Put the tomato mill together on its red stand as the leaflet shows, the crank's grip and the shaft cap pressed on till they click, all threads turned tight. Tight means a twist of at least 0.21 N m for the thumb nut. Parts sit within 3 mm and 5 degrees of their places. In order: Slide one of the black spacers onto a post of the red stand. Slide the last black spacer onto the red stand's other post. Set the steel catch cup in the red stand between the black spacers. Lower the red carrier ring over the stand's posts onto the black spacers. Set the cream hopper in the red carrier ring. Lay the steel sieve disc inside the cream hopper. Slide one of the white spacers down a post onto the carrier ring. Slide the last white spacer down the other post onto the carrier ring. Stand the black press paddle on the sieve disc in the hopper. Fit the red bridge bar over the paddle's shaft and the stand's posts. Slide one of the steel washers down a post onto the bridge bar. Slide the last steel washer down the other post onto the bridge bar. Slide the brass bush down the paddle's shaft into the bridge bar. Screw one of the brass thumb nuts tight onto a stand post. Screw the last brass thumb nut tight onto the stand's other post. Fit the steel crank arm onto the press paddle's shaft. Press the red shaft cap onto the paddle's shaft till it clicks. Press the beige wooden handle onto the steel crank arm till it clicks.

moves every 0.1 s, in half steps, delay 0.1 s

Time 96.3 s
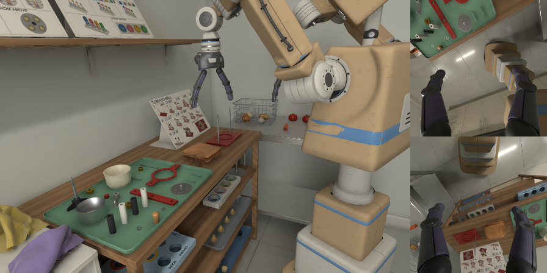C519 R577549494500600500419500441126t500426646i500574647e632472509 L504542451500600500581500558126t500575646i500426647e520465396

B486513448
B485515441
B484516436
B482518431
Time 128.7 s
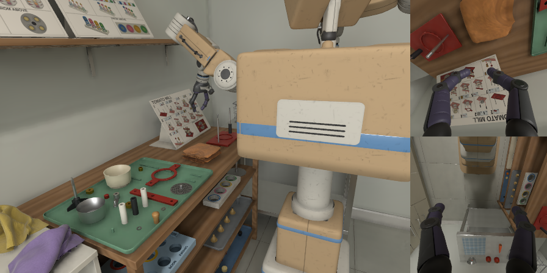C519 R610549485500600500412500547126t500426646i500574647e648472443 L487574562481595523424501435032t500524646i500476646e477484502

L447522415500470502500
L446524409501458504500e461514459
L445524403501446504500e476502463
L447524403501440504500e495482470
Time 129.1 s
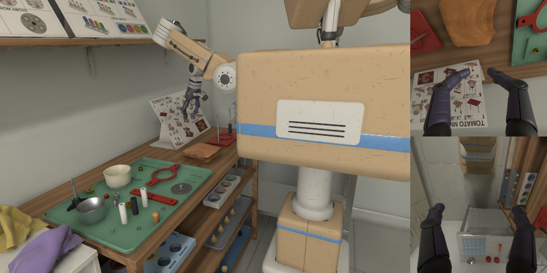C519 R610549485500600500412500547126t500426646i500574647e648472443 L476579546476595520439501421032t500524646i500476646e467488492

L449524403501438504500e498482472
L451522402501440504500e494492473
L452522400501440504500
L454522398499440504500
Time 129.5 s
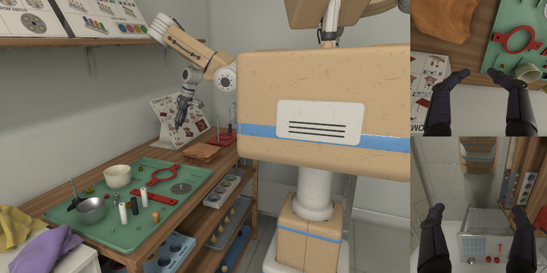C519 R610549485500600500412500547126t500426646i500574647e648472443 L465585525468594508478501402032t500524646i500476646e465485484

L456520399499440504500
L458520397499440504500e485506470
L460520395498440502500
L462518397496440503500
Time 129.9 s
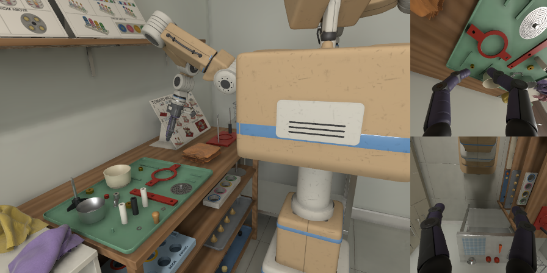C519 R610549485500600500412500547126t500426646i500574647e648472443 L455590504465593493523501403032t500524646i500476646e462485477

L464518396496440503500
L466518394497440505500
L468516394498440502500
L467516390498440502500
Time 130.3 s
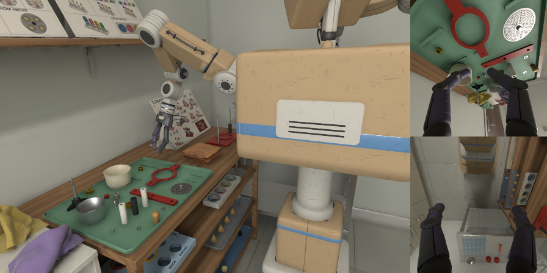C519 R610549485500600500412500547126t500426646i500574647e648472443 L447595482470592477561500421032t500524646i500476646e460485469

L471516391496442503500
L471514389496440503500
L473512393496442501500
L477512392496454501500
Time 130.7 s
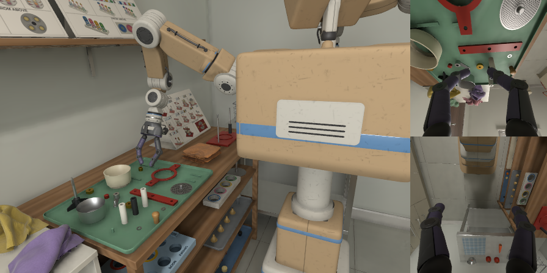C519 R610549485500600500412500547126t500426646i500574647e648472443 L440599459482592464589500455032t500524646i500476646e459485461

L482514396498466500500
L486512409498476502500
L490510423498480500500
L493508442498486500500
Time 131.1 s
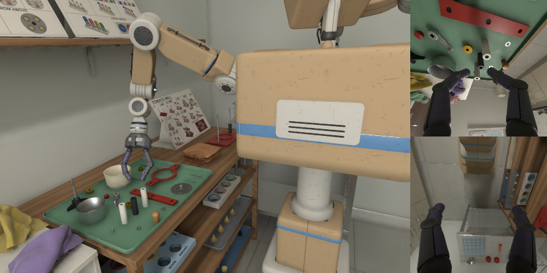C519 R610549485500600500412500547126t500426646i500574647e648472443 L436602438492591459598500481032t500524646i500476646e458488452

L496508460500490500500
L499506478500494502500
L500502488
hold
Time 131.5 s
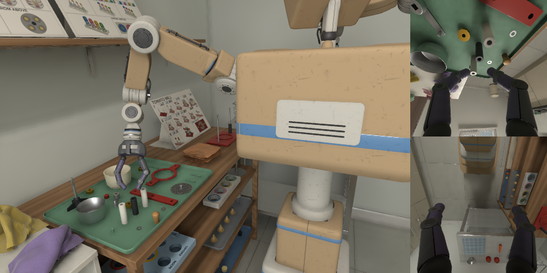C519 R610549485500600500412500547126t500426646i500574647e648472443 L435604429496591458599500490032t500524646i500476646e457490447

hold
hold
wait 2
L502498500
hold
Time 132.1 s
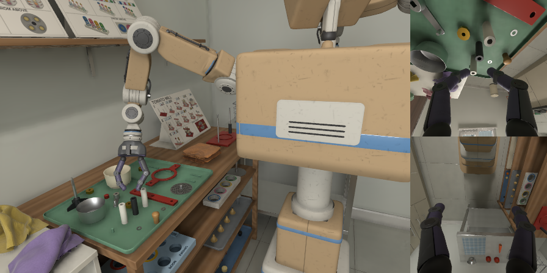C519 R610549485500600500412500547126t500426646i500574647e648472443 L435605429495591458599500490032t500524646i500476646e457490447

hold
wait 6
L502512498500498498500
L503528495
L503542495
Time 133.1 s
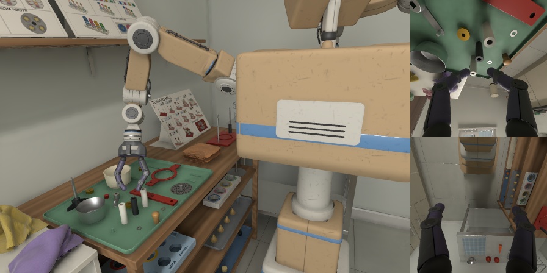C519 R610549485500600500412500547126t500426646i500574647e648472443 L435606429496590458600500490032t500524646i500476646e457491448

L503544495
L502534498
L502522498
L502510498
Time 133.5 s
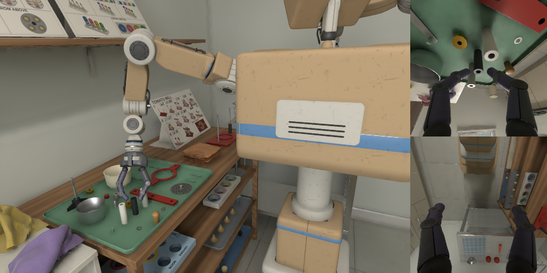C519 R609549485500600500412500547126t500426646i500574647e648472443 L435615428497590457600499491032t500524646i500476646e453498448

hold
hold
Lt500495500i500504500
hold
Lt500495500i500504500
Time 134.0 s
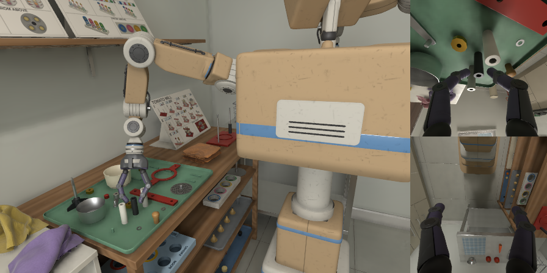C519 R610549485500600500412500547126t500426646i500574647e648472443 L435616428496590457600500491030t500523646i500477646e452500449

Lt500495500i500504500
Lt500495500i500504500
Lt500495500i500504500
Lt500495500i500504500
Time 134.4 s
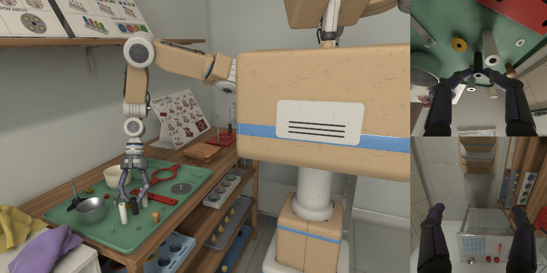C519 R610549485500600500412500547126t500426646i500574647e648472443 L435616428496590457600500491018t500516646i500482646e452500449

Lt500497499i500504499
Lt500492496i500513495
L502498498t500487493i500521490
Lt500486493i500522490
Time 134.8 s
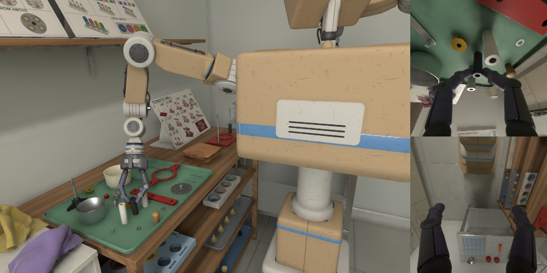C519 R610549485500600500412500547126t500426646i500574647e648472443 L435616428496590457600500491014t500514646i500483647e452500449

Lt500486494
Li500522491
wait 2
L502494498
L502492498
L502486498
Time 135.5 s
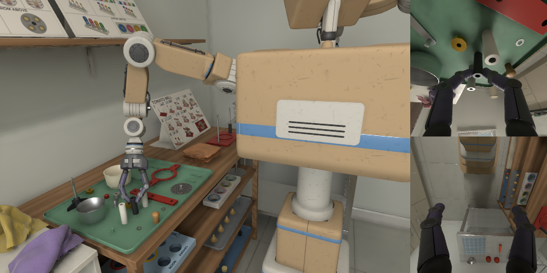C519 R610549485500600500412500547126t500426646i500574647e648472443 L435616428496590457600500491013t500513645i500484646e452500448

L502476498
L500462500
L500448502
L500434510
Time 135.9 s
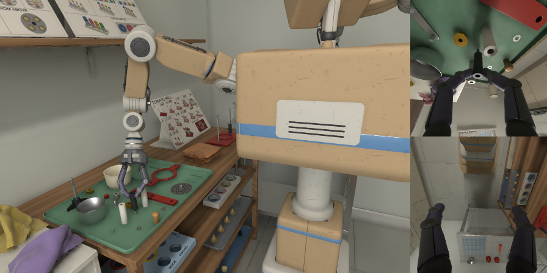C519 R610549485500600500412500547126t500426646i500574647e648472443 L435610428496590457600500491013t500513645i500484646e454496448

L499424522502502500500
L499422545502512500500
L498422567500526500500
L499432585500536500500
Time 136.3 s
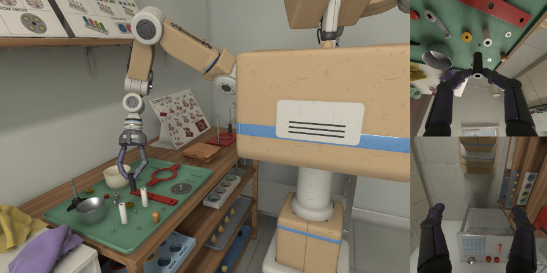C519 R610549485500600500412500547126t500426646i500574647e648472443 L435595436493591459599500485013t500513645i500484646e461484449

L501446597500542500500
L506458602500550498500
L508468604500556498500
L510472608502560500500
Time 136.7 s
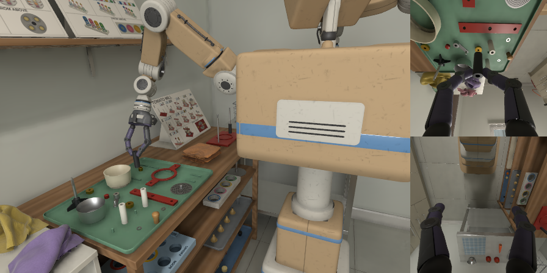C519 R610549485500600500412500547126t500426646i500574647e648472443 L435584456481591462588500453013t500513645i500484646e467475458

L512478607502558500500
L516482607502558500500
L519486608500560500500e503502536
L523488608500560500500e485518521
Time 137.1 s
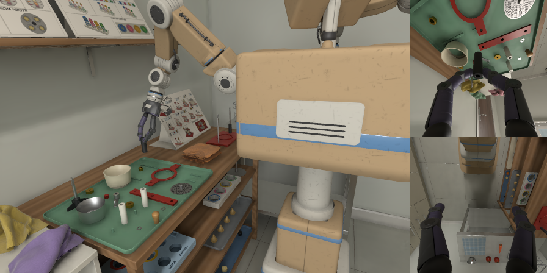C519 R610549485500600500412500547126t500426646i500574647e648472443 L438580480467591474561500421013t500513645i500484646e471471467

L524492604502558500500e469534509
L528492603502558500500e472534516
L532490604502558500500e487522532
L536490602502558500500
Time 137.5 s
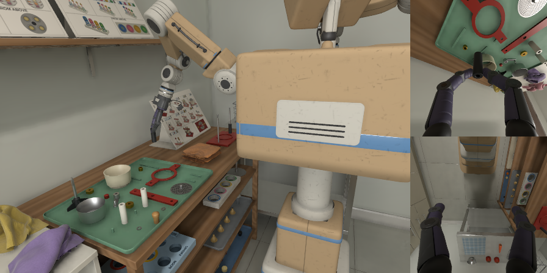C519 R609549485500600500412500547126t500426646i500574647e648472443 L443579503459591490522499403013t500513645i500484646e467476471

L540492601500558500500
L541494599500558500500
L545494598502558500500
L549492596502560500500
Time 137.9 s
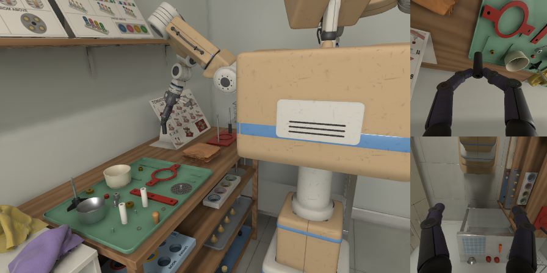C519 R610549485500600500412500547126t500426646i500574647e648472443 L451578525459591507480499402013t500513645i500484646e468478480

L553490593502560500500
L558490590502558500500
L562490588502558498500e513510534
L566490587502560498500
